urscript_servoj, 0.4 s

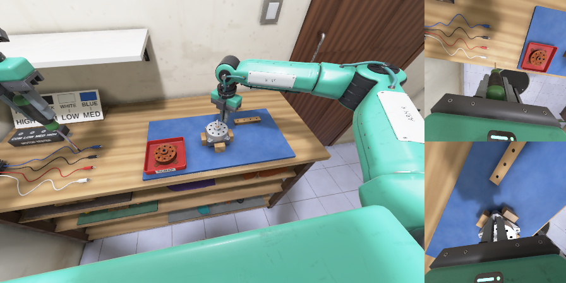R joints 93 35 -95 95 -89 86 106, 615 -152 102, 0 0 -100, -71 -70 0, 8. L joints 109 64 -84 111 -73 109 49, 493 348 302, 0 0 -100, -2 -100 0, 29. Torso joints 563. Base. Head -10 50. Camera 131 -12 550, 63 -11 -77, -17 -98 0
servoj([1.6165, 0.6088, -1.6599, 1.6629, -1.5455, 1.5046, 1.8451]) # right
rq_move(237) # right
servoj([1.9060, 1.1245, -1.4605, 1.9401, -1.2758, 1.8966, 0.8549]) # left
rq_move(188) # left
set_torso([0.563])
set_base([0.000, 0.000, 0.0000])
set_head([-0.1748, 0.8711])

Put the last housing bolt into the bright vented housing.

servoj([1.6097, 0.6071, -1.6628, 1.6622, -1.5515, 1.4984, 1.8467]) # right
rq_move(255) # right
rq_move(255) # left
set_base([0.000, 0.000, 0.0004])
